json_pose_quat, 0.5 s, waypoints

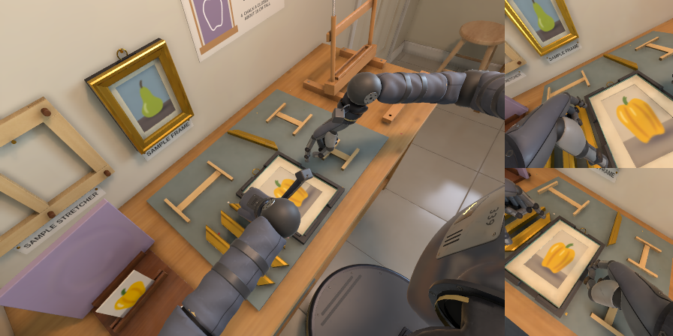R 423 -124 88, -42 18 -89, 90 22 -38, 0, tips 33 78 94, 29 110 121, 5 40 64, -10 37 58, -22 38 55. L 452 106 72, 2 -25 -97, -99 -10 0, 68, tips 15 9 124, 15 -103 124, 6 -44 74, -10 -40 66, -21 -39 59. Base. Camera 197 297 691, 49 -34 -80, -68 -73 -11
{"right": {"position": [0.423, -0.124, 0.088], "rotation": [0.224, -0.621, -0.749, 0.066], "gripper": 0.000, "thumb": [0.033, 0.078, 0.094], "index": [0.029, 0.110, 0.121], "middle": [0.005, 0.040, 0.064], "ring": [-0.010, 0.037, 0.058], "little": [-0.022, 0.038, 0.055]}, "left": {"position": [0.452, 0.106, 0.072], "rotation": [0.086, 0.737, -0.664, 0.093], "gripper": 0.068, "thumb": [0.015, 0.009, 0.124], "index": [0.015, -0.103, 0.124], "middle": [0.006, -0.044, 0.074], "ring": [-0.010, -0.040, 0.066], "little": [-0.021, -0.039, 0.059]}, "base": [0.000, 0.000, 0.000]}

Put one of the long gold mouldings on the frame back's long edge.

{"right": {"rotation": [0.224, -0.623, -0.746, 0.067], "thumb": [0.033, 0.078, 0.095], "index": [0.029, 0.109, 0.121], "middle": [0.005, 0.040, 0.065]}, "left": {"rotation": [0.083, 0.737, -0.665, 0.093], "gripper": 0.054, "thumb": [0.015, -0.002, 0.124], "index": [0.015, -0.091, 0.123], "ring": [-0.010, -0.039, 0.065]}, "base": [0.000, 0.000, 0.001]}
